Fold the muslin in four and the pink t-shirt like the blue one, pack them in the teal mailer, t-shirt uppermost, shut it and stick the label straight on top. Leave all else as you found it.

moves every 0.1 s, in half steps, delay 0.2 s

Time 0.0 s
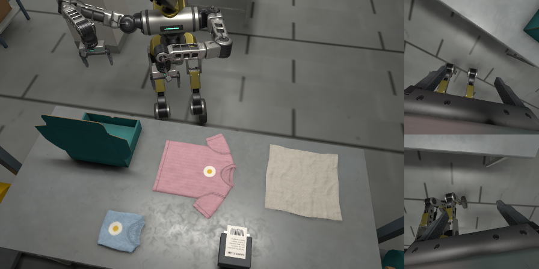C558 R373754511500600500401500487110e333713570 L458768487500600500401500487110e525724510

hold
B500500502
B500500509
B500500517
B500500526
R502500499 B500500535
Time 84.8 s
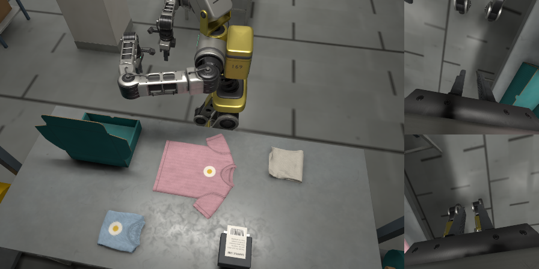C558 R451763536491600501512500599029e463721606 L419763504501600500488500401028e430705433

B507500500
B502500503
B500500508
B500500515
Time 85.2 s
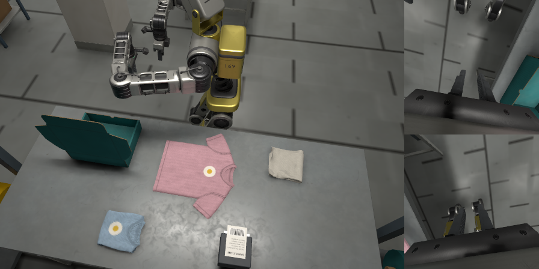C558 R447763536491600501511500599029e459721606 L415763504500600500489500401028e426705433

B500500522
B500500530
B500500536
R499500498 B500500542
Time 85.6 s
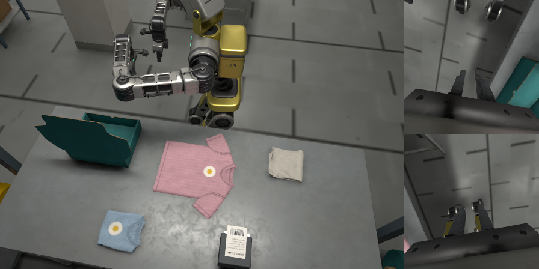C558 R445763532491600501506500600029e455721604 L415763499500600500494500400028e429705430

B500500548
L499500498 B500500554
B500500560
B500500564
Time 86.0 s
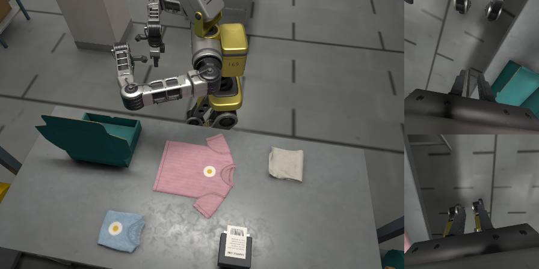C558 R441763520491600499491500600029e438721591 L416763483500600500509500400028e442705416

B500500568
B500500572
L502500499 B500500576
B500500579
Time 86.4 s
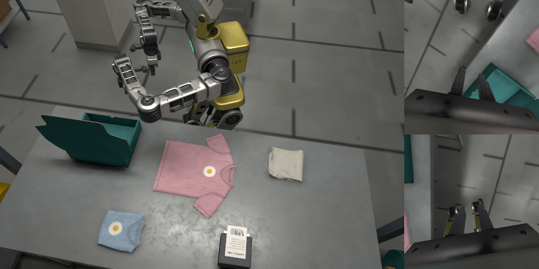C558 R438763504491600498471500596029e421721573 L421763462500600500529500404028e460705402

B500500582
B500500583
R502500499 B500500584
B500500585
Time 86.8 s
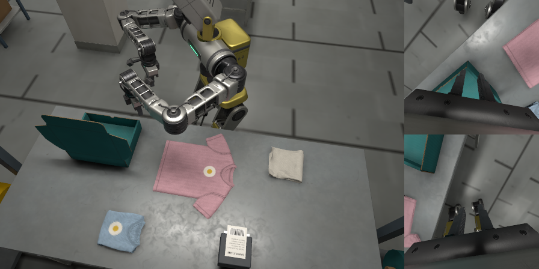C558 R439763484492600496448500586029e405721547 L433763440500600500552500414028e486705390

B500500585
B500500584
B500500583
B500500581
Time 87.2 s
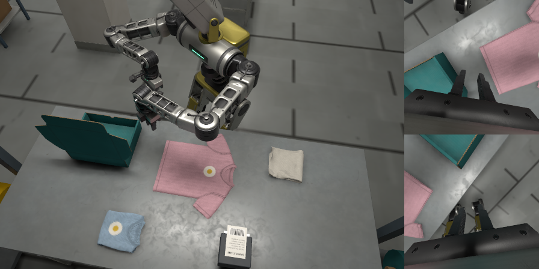C558 R444763467494600494431500572029e398721524 L448763422500600500569500428028e507705386

B500500579
B500500576
B500500572
B500500568
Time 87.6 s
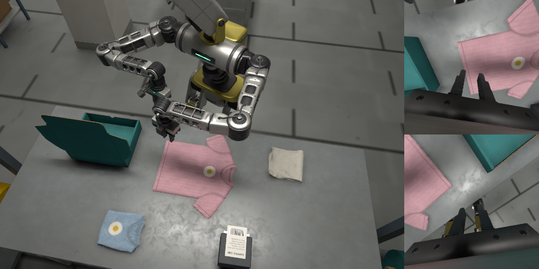C558 R455763448495600492414500551029e396721487 L471763406500600500586500449028e541705388

B500500564
B500500560
B500500554
L498500501 B500500548
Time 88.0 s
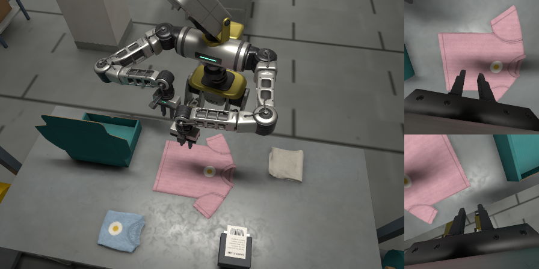C558 R466763437497600492406500533029e400721464 L490763399500600500594500467028e562705395

R498500501 B500500542
B500500536
B500500529
B500500523
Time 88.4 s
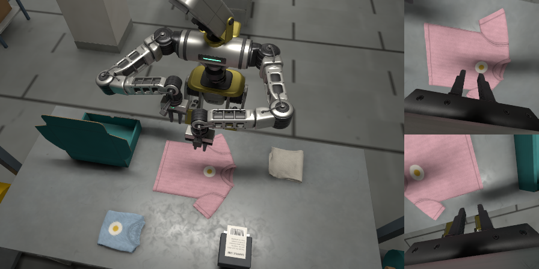C558 R475763431498600491402500520029e406721449 L503763396500600500598500480028e575705401

B500500516
R498500501 L497500499 B500500508
hold
hold
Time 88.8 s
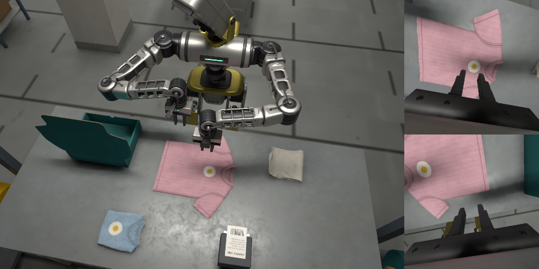C558 R478763429498600491401500515029e408721443 L508763396500600500599500485028e580705404

hold
hold
R538510490503500501500 L513512474
R574522481e570498437 L527526450
R589528474503500501500e580494434 L536534438501498502500
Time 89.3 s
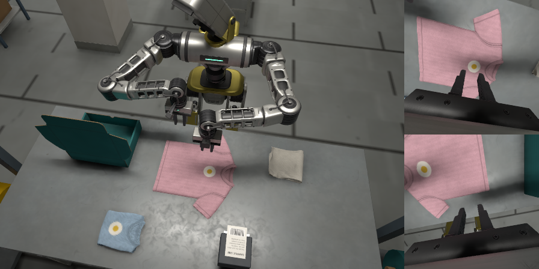C558 R478764429498600491401500515029e411722441 L508763395500600500599500484028e580705404

R583526476503500501500 L534532442499498503503
R579526480504500500500 L527530446499500503500
R574528481504498500503 L526530448
R570530481504498500500 L525530451
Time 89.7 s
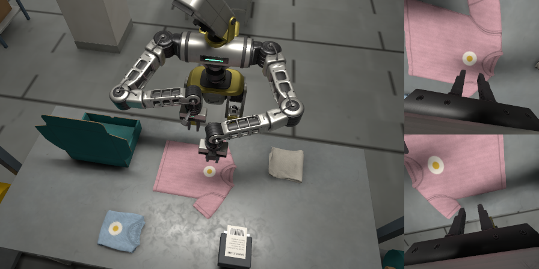C558 R497769424498600494401498515029e429723429 L515770383499600500599501485031e584709405

R565530484503500501500 L523530455499498503500
R560528484503500501500 L520530459
R556530484504500500500 L519530461
R552530486504500500500 L515530466
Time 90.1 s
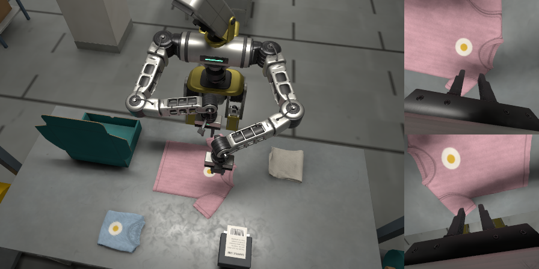C558 R512776420497600497401497515032e443727424 L520777372497600501599503486031e585713405

R546530488503500501500 L512530468499500503500
R541530488 L510530473
R537532488 L511532475
R533532490500500500500 L509530476e488510500
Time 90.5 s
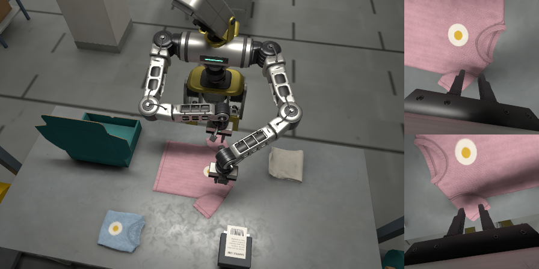C558 R522782417496600500401496514032e454730423 L524784365496600501599504486031e584717406

R532532491 L508530477e487510501
R530534492 L506530478499500503500e486510499
R526534492500500500500 L506532483e489514501
R521534493 L505532485
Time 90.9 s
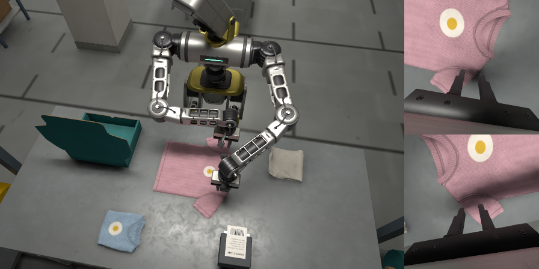C558 R530789415496600501401495514032e462733424 L526790360496600501599504486031e581720406

R517532493 L501528490
R511520496498500501500 L499516494
L501506497
hold
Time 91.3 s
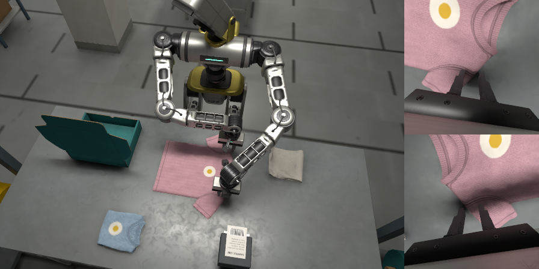C558 R534796414495600501401495514032e465735425 L527796357495600501599505486031e579722406

hold
R500506500 L502506499501500502500
R503512501502498499500 L502512499
R504514502 L502514499
